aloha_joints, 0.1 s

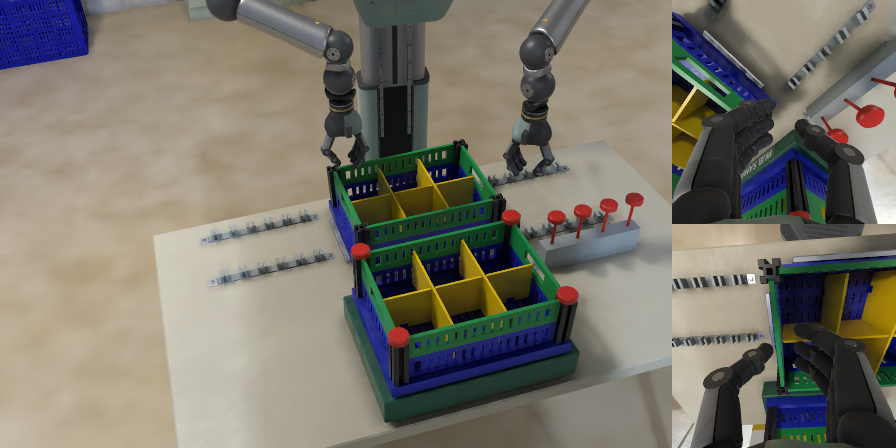R joints 101 44 -114 115 -72 0 59, 467 -220 236, 0 1 -100, -17 99 1, 24, tips 0 -22 145, 23 20 147, 0 20 147, -23 19 147. L joints 103 32 -122 90 -65 10 17, 572 223 223, 0 2 -100, 65 76 1, 24, tips 0 22 145, 23 -20 146, 0 -20 146, -23 -20 147. Torso joints 881. Base. Camera 1979 -347 1314, -76 5 -65, 11 99 -6
[1.794, 0.560, -2.135, 1.576, -1.136, 0.175, 0.297, 0.19, 0.000, 0.022, 0.145, 0.023, -0.020, 0.146, 0.000, -0.020, 0.146, -0.023, -0.020, 0.147, 1.762, 0.776, -1.985, 2.005, -1.251, 0.008, 1.030, 0.19, 0.000, -0.022, 0.145, 0.023, 0.020, 0.147, 0.000, 0.020, 0.147, -0.023, 0.019, 0.147, 0.881, 0.000, 0.000, 0.000]

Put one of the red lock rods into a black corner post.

[1.793, 0.571, -2.138, 1.574, -1.130, 0.176, 0.286, 0.19, 0.000, 0.022, 0.145, 0.023, -0.020, 0.146, 0.000, -0.020, 0.147, -0.023, -0.020, 0.147, 1.763, 0.758, -1.982, 2.003, -1.257, 0.009, 1.046, 0.19, 0.000, -0.022, 0.145, 0.023, 0.021, 0.146, 0.000, 0.019, 0.146, -0.023, 0.019, 0.147, 0.881, 0.001, 0.026, -0.025]
